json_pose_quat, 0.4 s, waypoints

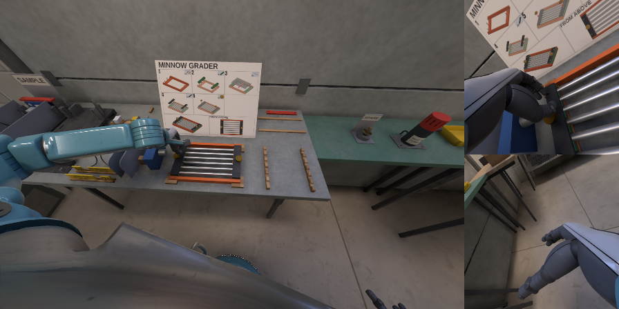R 213 -399 782, 84 22 -49, -1 -91 -42, 96, tips 15 -12 123, 21 106 124, 4 106 125. L 436 352 900, 2 0 -100, -86 -51 -2, 26, tips 28 -35 121, 24 -76 126, 7 -76 126. Base. Head 18 52. Camera 137 24 1369, 58 19 -79, 32 -95 0
{"right": {"position": [0.213, -0.399, 0.782], "rotation": [0.188, -0.857, 0.106, -0.469], "gripper": 0.096, "thumb": [0.015, -0.012, 0.123], "index": [0.021, 0.106, 0.124], "middle": [0.004, 0.106, 0.125]}, "left": {"position": [0.436, 0.352, 0.900], "rotation": [0.006, -0.868, 0.497, -0.008], "gripper": 0.026, "thumb": [0.028, -0.035, 0.121], "index": [0.024, -0.076, 0.126], "middle": [0.007, -0.076, 0.126]}, "base": [0.000, 0.000, 0.000], "head": [0.323, 0.909]}

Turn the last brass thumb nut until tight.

{"right": {"position": [0.212, -0.399, 0.783], "rotation": [0.188, -0.856, 0.106, -0.470]}, "left": {"position": [0.415, 0.347, 0.897], "rotation": [0.001, -0.866, 0.500, 0.001], "gripper": 0.061, "thumb": [0.012, -0.005, 0.124]}, "base": [-0.001, 0.000, 0.001], "head": [0.321, 0.909]}
